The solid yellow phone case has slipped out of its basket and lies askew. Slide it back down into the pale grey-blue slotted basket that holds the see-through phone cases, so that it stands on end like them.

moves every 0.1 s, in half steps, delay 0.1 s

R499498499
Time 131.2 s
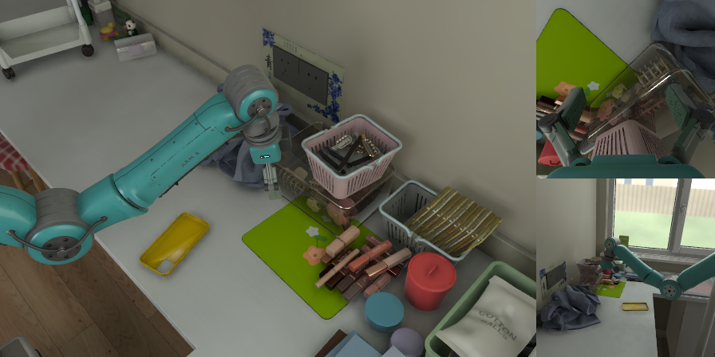C547 R499680426515598515499485599096

R492496497504504502500
R482494490510512502500
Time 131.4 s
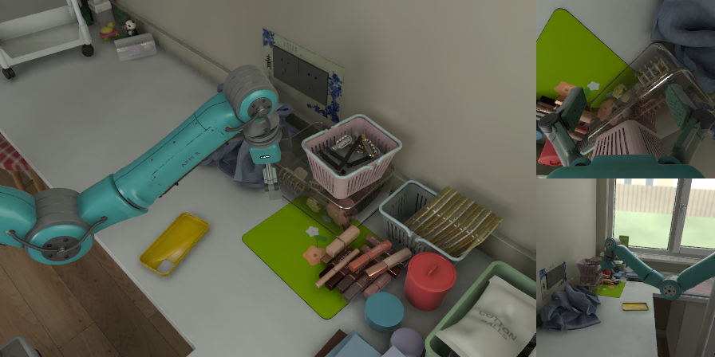C547 R499680426515598515500485599096

R468492481517520503500
R454490475525528506500
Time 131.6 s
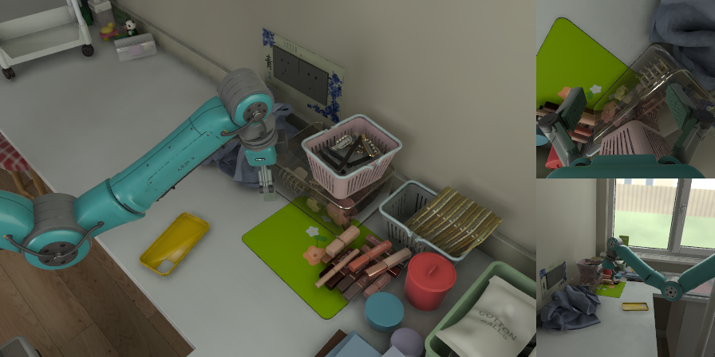C547 R497680425515597519506480598096

R445488469531536509500
R440488466532538511500
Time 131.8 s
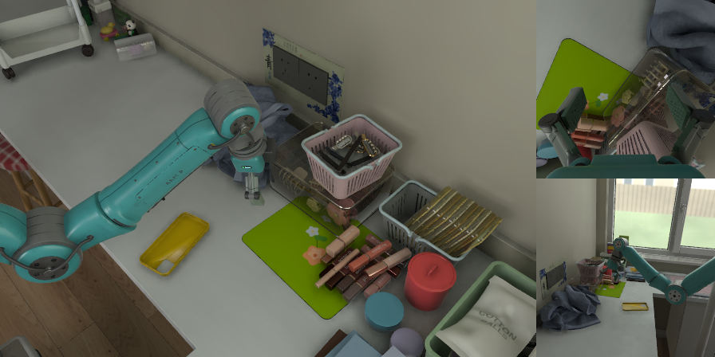C547 R491679422516595527518470594096

R436488465532538513500
R433490465532540516500
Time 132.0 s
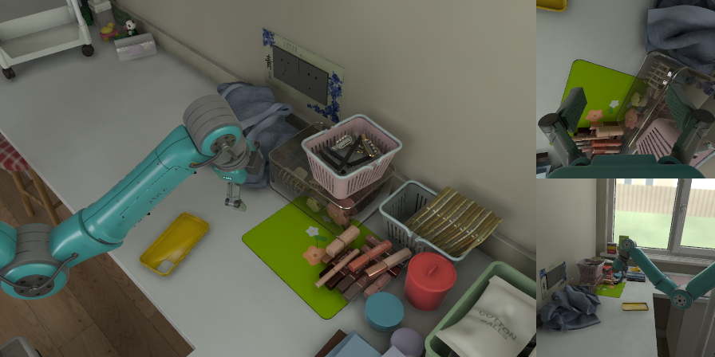C547 R484678418517592537533460585096

R434492463531542515500
R436496465529542516500
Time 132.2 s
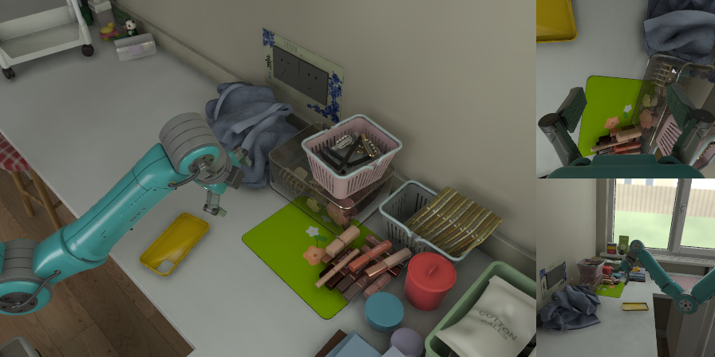C547 R477677414518588545548452574096

R436500468529540516500
R438506468528540518500
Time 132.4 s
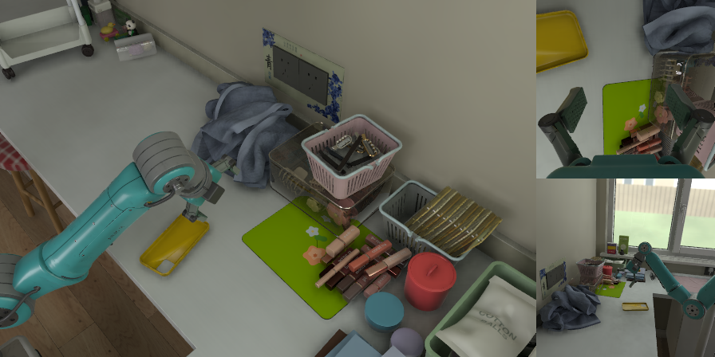C547 R470676411521583551562448559096

R440510469526542519500
R440510469525542520500
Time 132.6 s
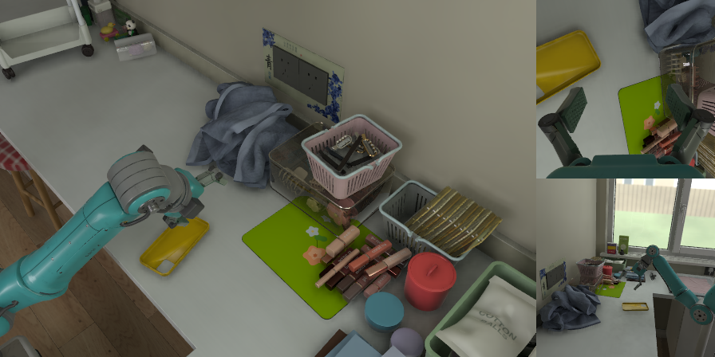C547 R463678407525579556574447542096

R441514471525542520500
R443516472524542519500
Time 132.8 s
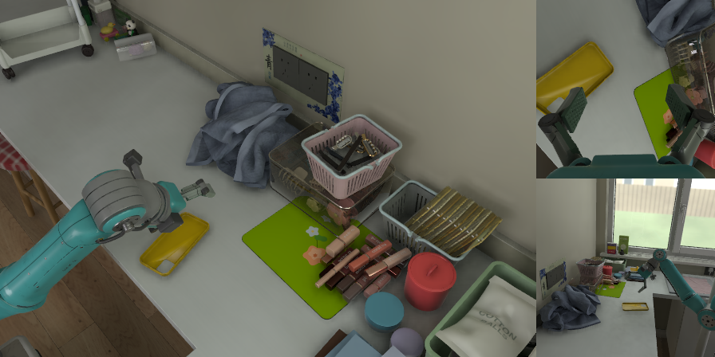C547 R457679404528575559583450524096

R443518472522542520500
R444520471521542522500
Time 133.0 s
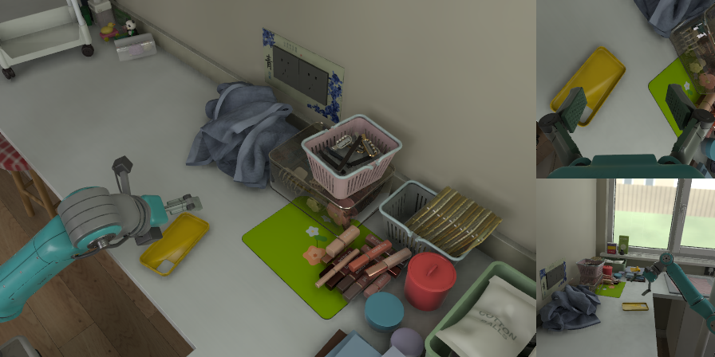C547 R450681401533572561589455505096

R445520472521542522500
R444520473521542522500
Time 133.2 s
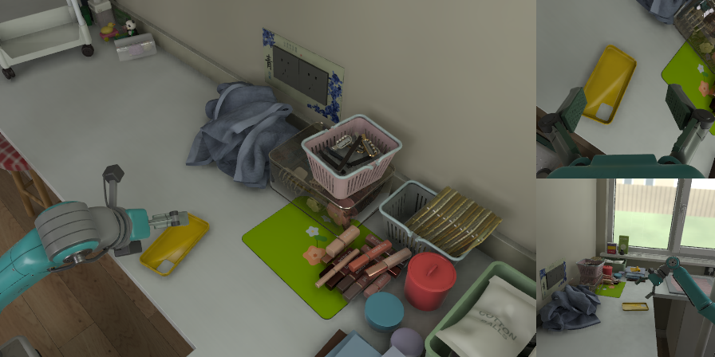C547 R444683398537570561592463487096

R443520472521542522500
R443520472519542523500
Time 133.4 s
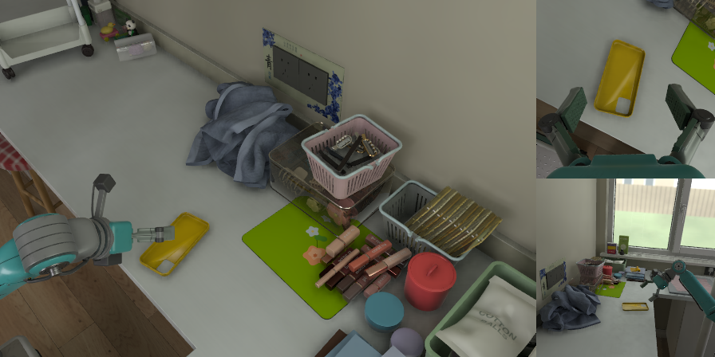C547 R438686395541568560591473469096

R447518473519542523500
R450518474518540522500
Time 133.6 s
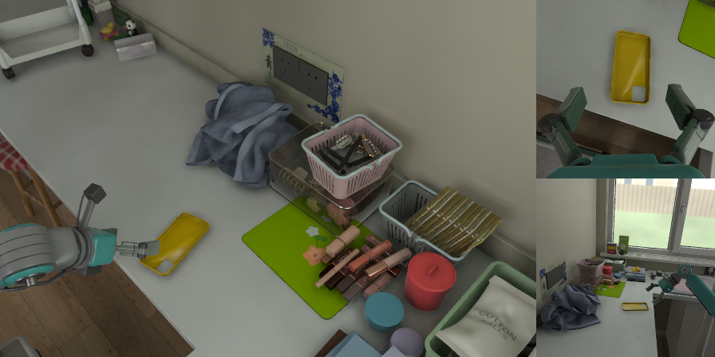C547 R432688392545568558586484452096

R458516479517532517500
R469510485511522512500
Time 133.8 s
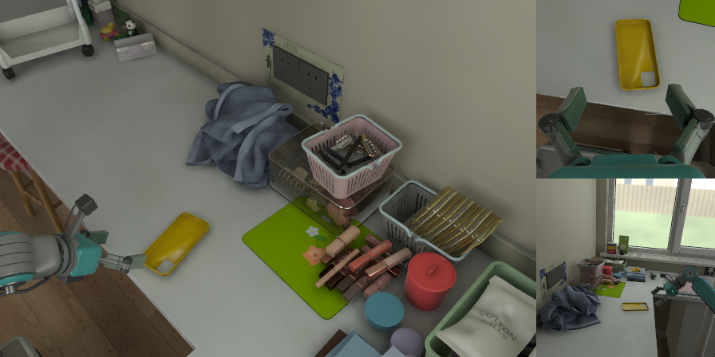C547 R426690389548567556579494439096

R482506490507514507500
hold
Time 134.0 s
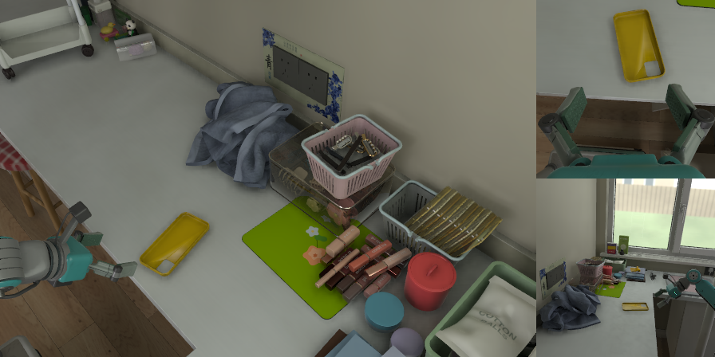C547 R424691388550567555575499433096

hold
hold
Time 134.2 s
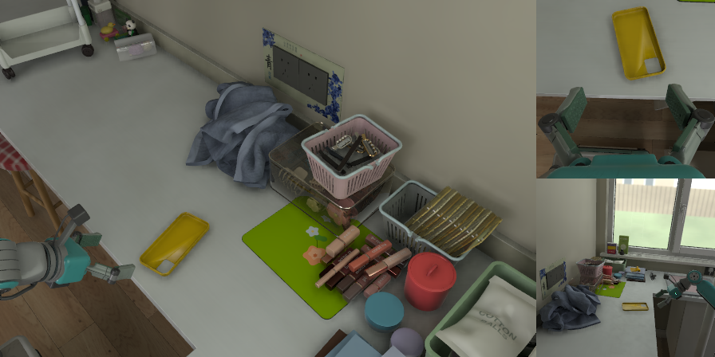C547 R423692388550567555574500432096

hold
hold
R497496497
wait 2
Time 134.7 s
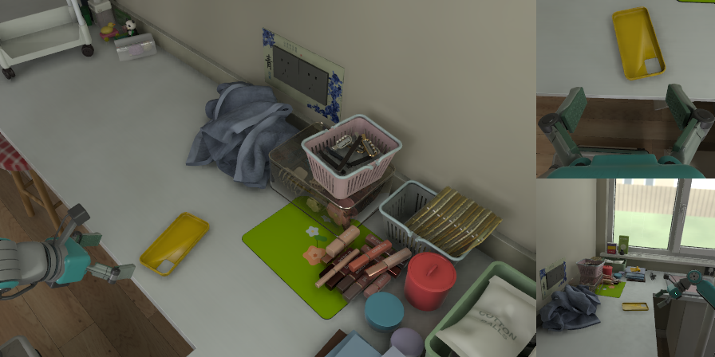C547 R423691387550567555574500433096

R500498500500500500460
R505504509500494500460
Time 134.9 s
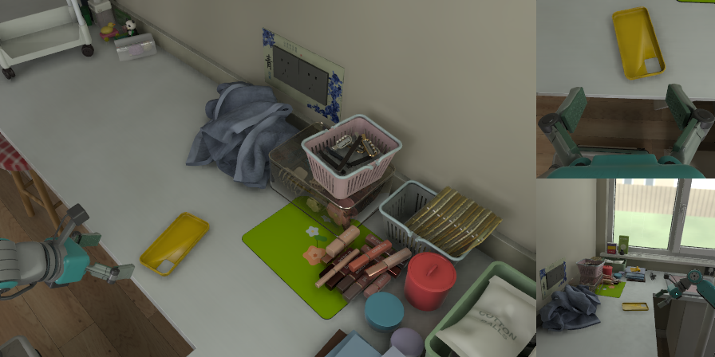C547 R423691387550567555574500433096

R514510517500490500460
R521516524501484499500
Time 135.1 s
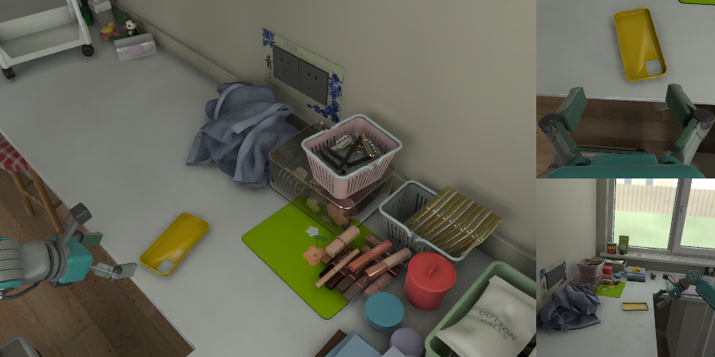C547 R424692389549567557576500435096

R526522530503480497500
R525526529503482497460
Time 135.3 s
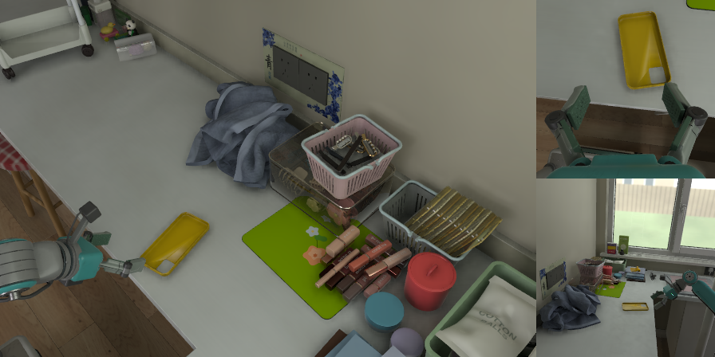C547 R427695392545566560580500440082

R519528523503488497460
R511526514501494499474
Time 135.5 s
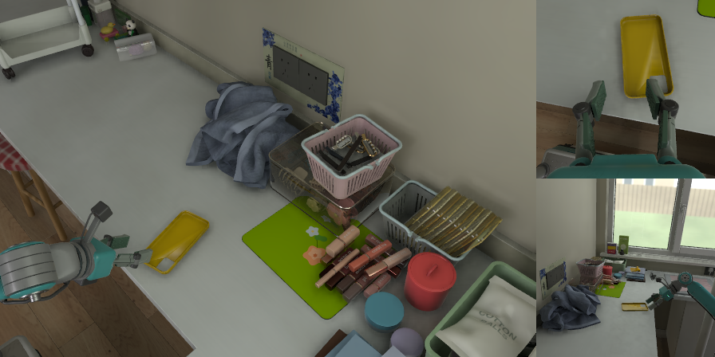C547 R430698395542565563584500445042

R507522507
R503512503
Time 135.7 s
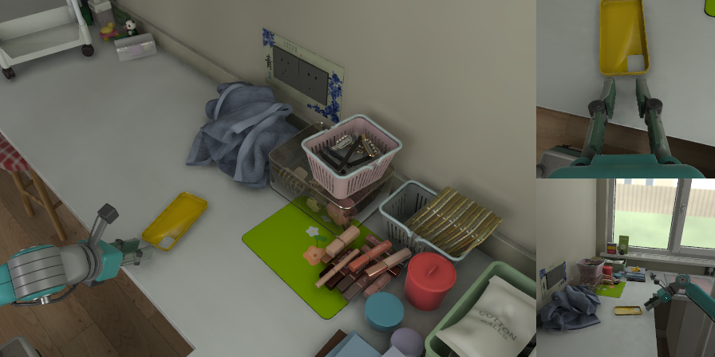C547 R431701397541565564584500446027

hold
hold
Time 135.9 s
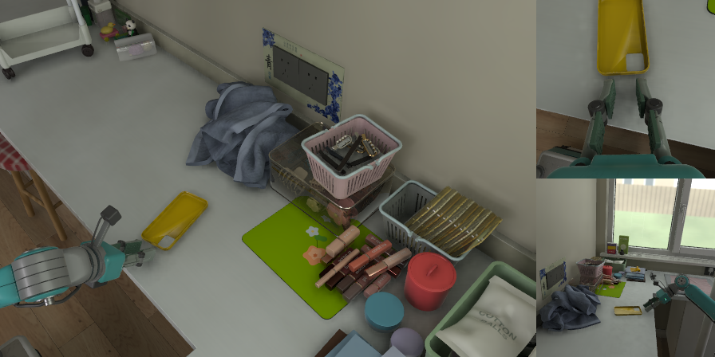C547 R431702397541565564584500446027

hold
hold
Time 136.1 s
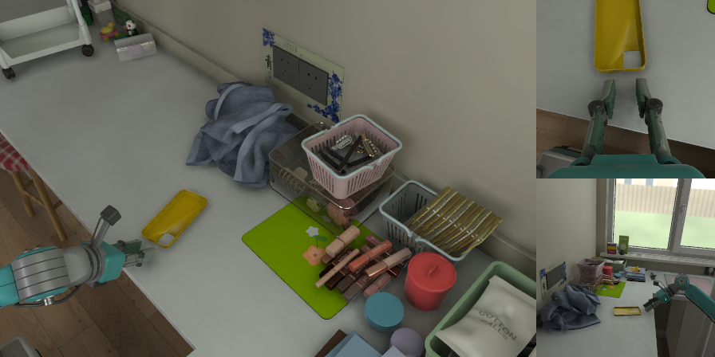C547 R431702397541565564584500446027

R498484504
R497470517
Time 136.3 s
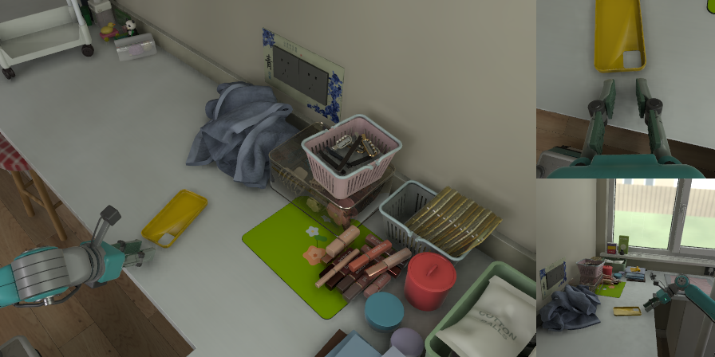C547 R431702397541565564584500446027

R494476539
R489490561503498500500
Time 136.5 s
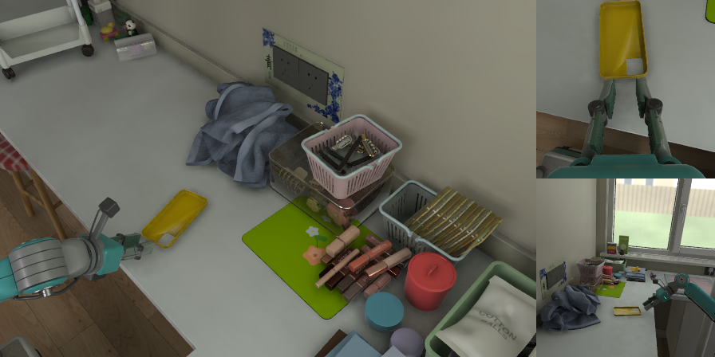C547 R431698400541565564584500446027

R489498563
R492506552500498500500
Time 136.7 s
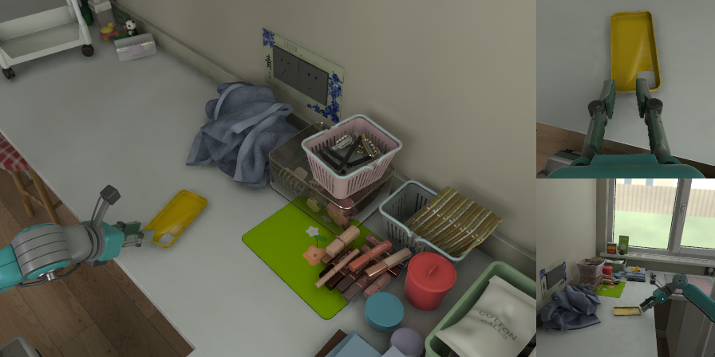C547 R430698407541564565585500447027

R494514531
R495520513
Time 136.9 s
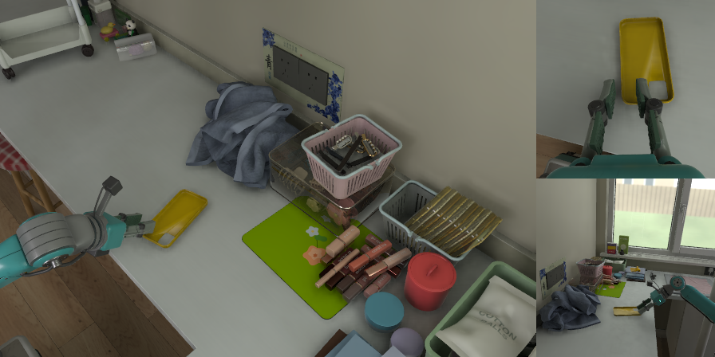C547 R429699413540565565585500447027

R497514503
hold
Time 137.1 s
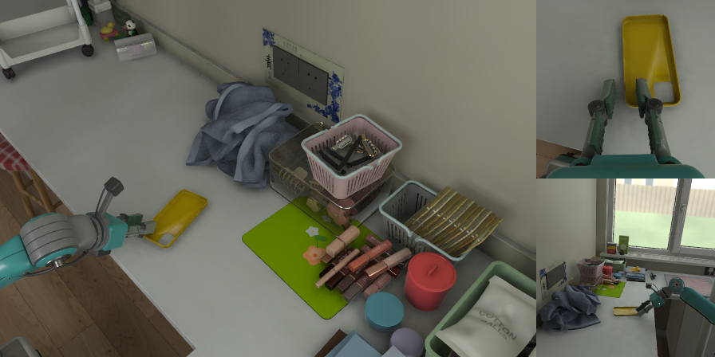C547 R429702414540565565585500447027

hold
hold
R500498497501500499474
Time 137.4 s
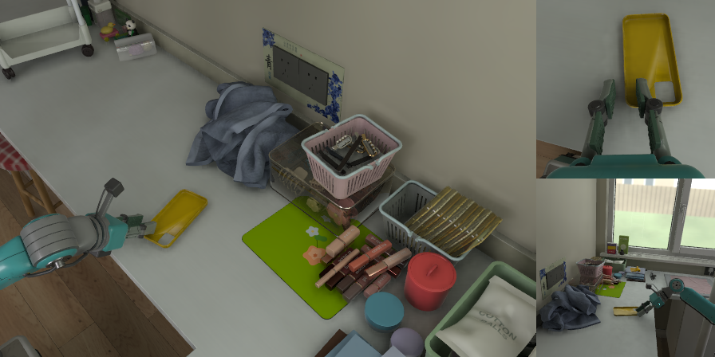C547 R429702414540564565585500447027

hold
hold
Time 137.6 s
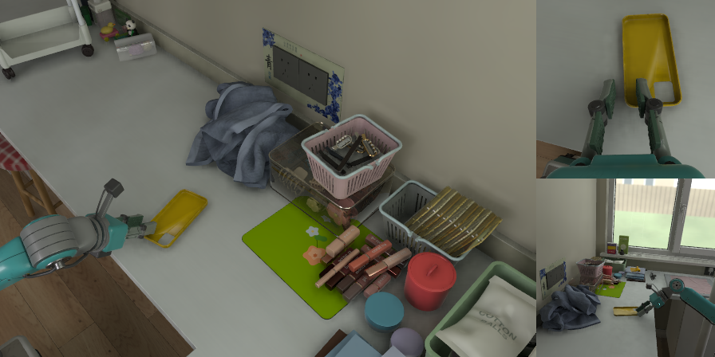C547 R429702413541564565585500447027

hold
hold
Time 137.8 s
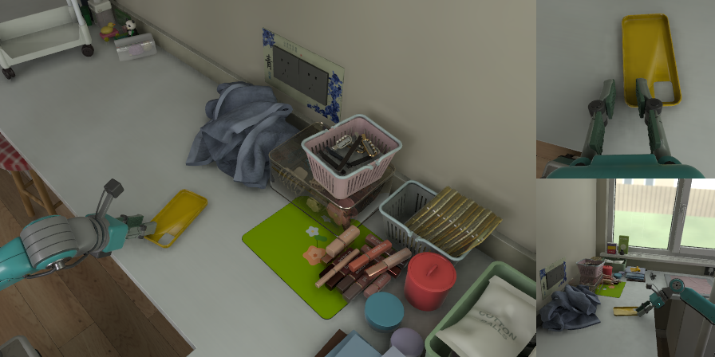C547 R429702413541564565585500447022

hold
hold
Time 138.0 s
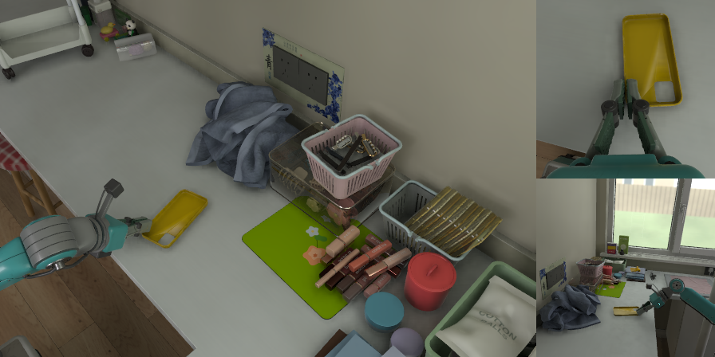C547 R429702413541564565585500447002

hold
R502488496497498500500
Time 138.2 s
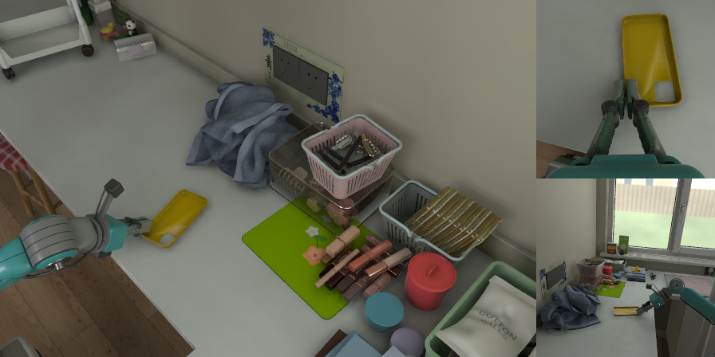C547 R429702413541564565585500447002

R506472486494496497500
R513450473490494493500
